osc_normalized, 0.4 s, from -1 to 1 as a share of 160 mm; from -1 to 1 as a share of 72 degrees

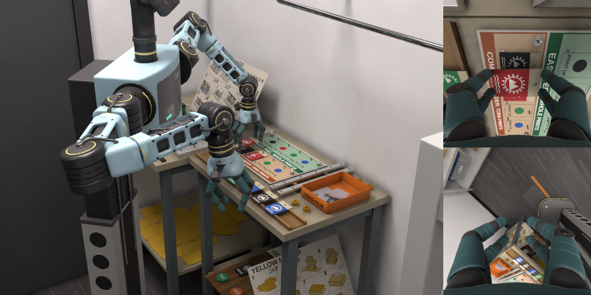R 364 -297 288, 17 0 -98, -98 0 -17, 30, tips 19 -23 131, 19 23 131, -19 23 131, -19 -23 131. L 229 547 49, -1 -1 -100, 71 70 -1, 75, tips 19 44 131, 19 -47 131, -19 -46 131, -19 45 131. Base. Camera 636 -1456 1018, -22 87 -44, 97 24 -2

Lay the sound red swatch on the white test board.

[0.002, 0.000, -0.001, 0.000, 0.000, 0.000, 0.46, 0.000, 0.000, 0.000, 0.000, 0.000, 0.000, 0.000, 0.000, 0.000, 0.000, 0.000, 0.000, 0.539, 0.229, -0.040, 0.000, 0.000, 0.000, -0.07, 0.000, 0.000, 0.000, 0.000, 0.000, 0.000, 0.000, 0.000, 0.000, 0.000, 0.000, 0.000, 0.000, 0.000, 0.000]
